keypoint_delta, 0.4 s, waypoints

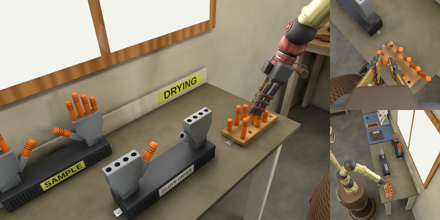R 286 500 695, -38 92 -7, 3 9 100, 22. Base. Camera 651, -4 57 82, 100 8 0

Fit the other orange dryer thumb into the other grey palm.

R430419468557503465560514446 B500500500
